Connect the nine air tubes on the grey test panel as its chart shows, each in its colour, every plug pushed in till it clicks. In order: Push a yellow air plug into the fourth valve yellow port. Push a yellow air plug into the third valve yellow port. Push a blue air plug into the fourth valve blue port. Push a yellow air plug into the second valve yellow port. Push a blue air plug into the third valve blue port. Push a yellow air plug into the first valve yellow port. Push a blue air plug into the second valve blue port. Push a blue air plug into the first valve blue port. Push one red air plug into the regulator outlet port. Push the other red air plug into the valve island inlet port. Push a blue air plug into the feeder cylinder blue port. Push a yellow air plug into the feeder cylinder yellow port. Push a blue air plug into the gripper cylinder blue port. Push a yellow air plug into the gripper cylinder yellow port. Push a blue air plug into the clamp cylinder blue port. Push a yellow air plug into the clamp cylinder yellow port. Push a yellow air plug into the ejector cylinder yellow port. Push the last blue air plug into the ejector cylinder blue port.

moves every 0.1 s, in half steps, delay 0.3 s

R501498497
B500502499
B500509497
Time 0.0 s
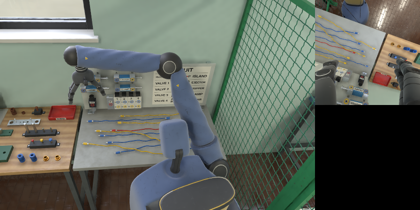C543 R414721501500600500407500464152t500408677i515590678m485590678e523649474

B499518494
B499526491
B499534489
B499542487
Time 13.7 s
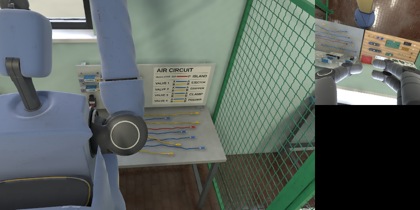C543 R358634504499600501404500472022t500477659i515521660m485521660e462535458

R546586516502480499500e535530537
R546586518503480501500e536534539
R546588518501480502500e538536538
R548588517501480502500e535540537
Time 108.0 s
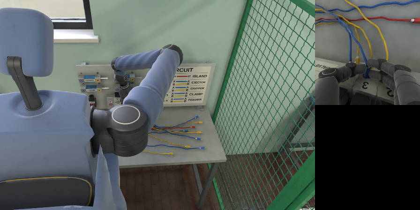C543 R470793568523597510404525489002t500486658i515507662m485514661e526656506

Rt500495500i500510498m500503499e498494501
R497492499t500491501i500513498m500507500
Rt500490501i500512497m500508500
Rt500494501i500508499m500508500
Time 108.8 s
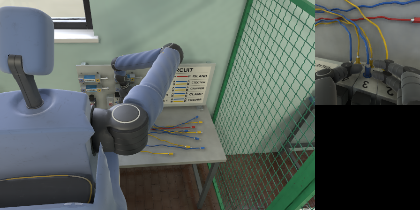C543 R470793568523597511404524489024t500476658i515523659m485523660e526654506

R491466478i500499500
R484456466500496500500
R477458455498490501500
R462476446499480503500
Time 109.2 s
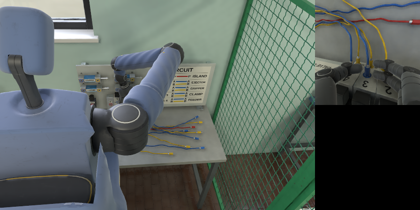C543 R470791567523597511404524489024t500476658i515522660m485523660e527653506

R448496444500472504500
R441510442499466507500e500504500
R441516442499464507500e500506500
R441520442499464507500e500512500
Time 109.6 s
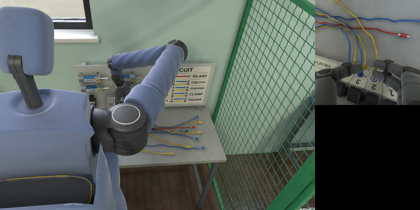C543 R463784556520597513405523478023t500476658i515522660m485522660e531649505

R440520440497464508500
R442522440497464508500
R443522441497464508500
R443522441496464506500
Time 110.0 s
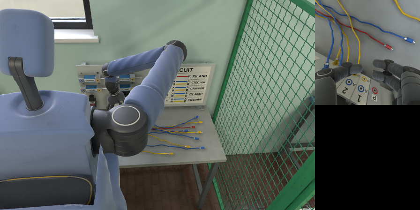C543 R450789544511598517414518453023t500476658i515522660m485522660e530649505

R443522441496462506500e488520503
R441522442497462508500e488516503
R442522444497464508500
R443522441496464506500
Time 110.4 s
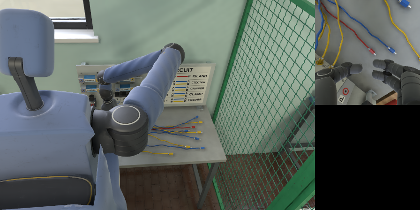C543 R437794531502599516430513430023t500476658i515522660m485522660e528654506

R444522443495464504500
R442522444495464504500
R440520445494464507500e470518506
R442520444493464505500
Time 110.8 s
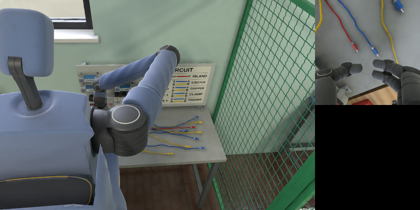C543 R425800518494599513453509412023t500476658i515522660m485522660e523658507

R444522443493464505500
R447522446495466504500
R452518453494470502500
R463512463496476502500
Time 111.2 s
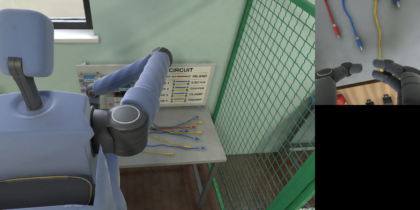C543 R412805506489599506479504402023t500476658i515522660m485522660e514662509

R474508474496484502500
R486502486498492501500e492502501
Re496494502
hold
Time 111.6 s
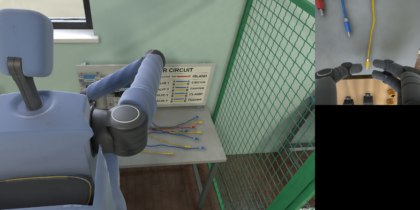C543 R403810496487599500500500400023t500476658i515522660m485522660e505666510

hold
R497512499
R494524502
R493532503
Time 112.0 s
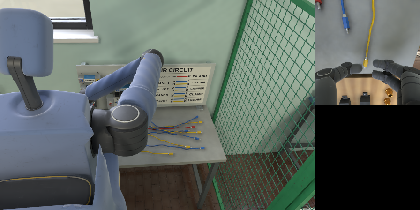C543 R402810496486599499502500400023t500476658i515522660m485522660e503666510

R495534504501502502500
R496532502
R499526498
R497522499
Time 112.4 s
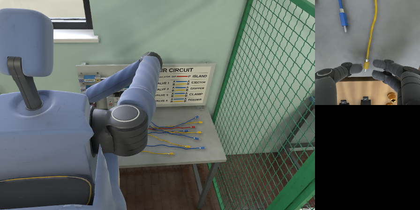C543 R400816496486599499502499400023t500476658i515522660m485522660e501669510

R497520499
R498510496
R499502498
Rt500501499m500499499
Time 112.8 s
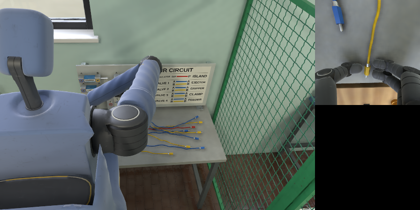C543 R400822497486599499501500400023t500476658i515522660m485522660e501675509

Rt500504499i500499501m500497499
Rt500507497i500496499m500494498
R502500499t500512494i500491497m500490496
R502498499t500515492i500487495m500487494
Rt500513494i500488496m500488495
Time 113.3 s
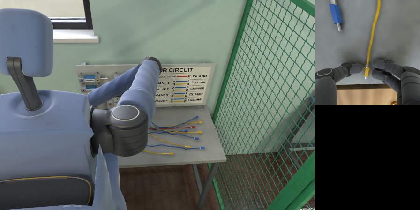C543 R400823497486599499501500400021t500478658i515521658m485521659e501676508

R499496498t500511495i500491497m500489496
Rt500509496i500494499m500491498
Ri500494498m500491497
Rt500510495i500493498m500490497
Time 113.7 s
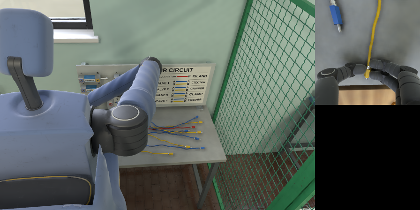C543 R401823497486599500501500400006t500486655i515513656m485515657e501676508

Rt500511495i500492497
hold
Rt500513493i500490496m500487495
Rt500515491i500489494m500485493
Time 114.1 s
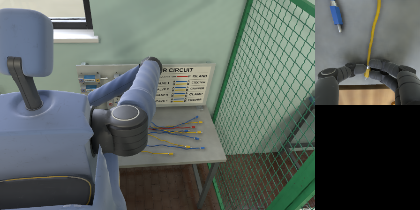C543 R401823497485599500501500400005t500486657i515512658m485515658e502676508

Rt500517489i500487493m500484492
Rm500483492
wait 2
R499482498
R499462498e502472506
R499442498t500515491i500490494m500486493e508458508
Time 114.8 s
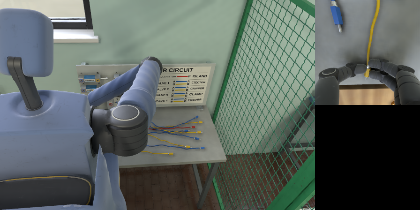C543 R401823497485599500501500400003t500487658i515511659m485514660e502675508

R503430501501502497500t500513492i500491495m500487494e514452507
R510426509502508499500t500514492e521452504
R518432516502516499500t500515491i500489494m500485493
R526450526504524498500t500517489i500487493m500484492
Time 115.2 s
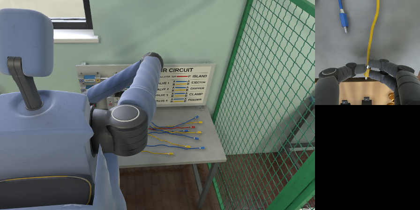C543 R401813497485599500501500400003t500487658i515511659m485514660e503670509

R536470535504532498500t500518488i500486492m500482491
R540486538504534498500
R540492538505534496500
R538496538507534495500e520494496
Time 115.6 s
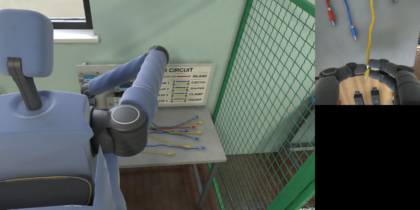C543 R406801502486599505486503401003t500487659i515510660m485514660e509660510

R538496538507536495500t500517489i500488493m500484492
R540494538507536495500t500519487i500487491m500482490
R540494538505534496500
R540494540505534496500
